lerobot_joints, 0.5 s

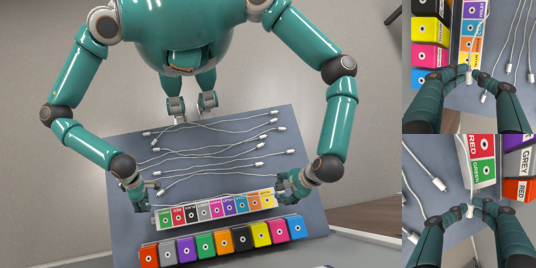R joints 63 58 -39 103 52 -81 57, 592 -246 80, 46 2 -89, 88 -13 45, 7, tips 0 -10 145, 12 13 146, -12 14 147. L joints 90 58 -60 70 95 -76 32, 643 217 140, 17 -30 -94, -99 -5 -17, 7, tips 0 13 144, 12 -9 146, -12 -12 146. Torso joints 438. Base. Camera 618 -48 992, -26 5 -97, 18 98 0
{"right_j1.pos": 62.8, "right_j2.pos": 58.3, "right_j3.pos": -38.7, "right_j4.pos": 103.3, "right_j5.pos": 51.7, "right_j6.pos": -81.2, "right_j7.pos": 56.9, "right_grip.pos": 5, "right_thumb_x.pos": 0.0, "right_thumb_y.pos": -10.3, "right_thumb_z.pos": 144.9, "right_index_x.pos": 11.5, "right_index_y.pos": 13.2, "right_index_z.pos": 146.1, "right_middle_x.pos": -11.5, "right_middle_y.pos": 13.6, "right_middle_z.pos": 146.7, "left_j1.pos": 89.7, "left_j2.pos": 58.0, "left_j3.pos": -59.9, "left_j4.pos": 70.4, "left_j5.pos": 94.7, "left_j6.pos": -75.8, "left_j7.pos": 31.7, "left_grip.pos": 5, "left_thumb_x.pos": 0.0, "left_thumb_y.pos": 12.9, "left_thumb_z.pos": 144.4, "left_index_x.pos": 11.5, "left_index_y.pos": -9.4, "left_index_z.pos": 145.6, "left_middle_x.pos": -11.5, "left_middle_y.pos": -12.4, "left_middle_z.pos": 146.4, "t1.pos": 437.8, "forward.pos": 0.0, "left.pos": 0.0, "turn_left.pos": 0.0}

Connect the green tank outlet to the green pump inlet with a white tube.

{"right_j1.pos": 49.8, "right_j2.pos": 63.2, "right_j3.pos": -31.2, "right_j4.pos": 116.2, "right_j5.pos": 37.1, "right_j6.pos": -64.5, "right_j7.pos": 66.8, "right_grip.pos": 0, "right_thumb_x.pos": 0.0, "right_thumb_y.pos": 7.9, "right_thumb_z.pos": 136.2, "right_index_x.pos": 11.5, "right_index_y.pos": 0.7, "right_index_z.pos": 141.5, "right_middle_x.pos": -11.5, "right_middle_y.pos": -2.2, "right_middle_z.pos": 140.4, "left_j1.pos": 87.1, "left_j2.pos": 59.1, "left_j3.pos": -53.6, "left_j4.pos": 77.1, "left_j5.pos": 95.9, "left_j6.pos": -63.0, "left_j7.pos": 39.8, "left_grip.pos": 0, "left_thumb_x.pos": 0.0, "left_thumb_y.pos": -2.6, "left_thumb_z.pos": 137.1, "left_index_x.pos": 11.5, "left_index_y.pos": 2.1, "left_index_z.pos": 140.8, "left_middle_x.pos": -11.5, "left_middle_y.pos": 1.1, "left_middle_z.pos": 141.1, "t1.pos": 437.7, "forward.pos": -0.2, "left.pos": -0.1, "turn_left.pos": 0.0}
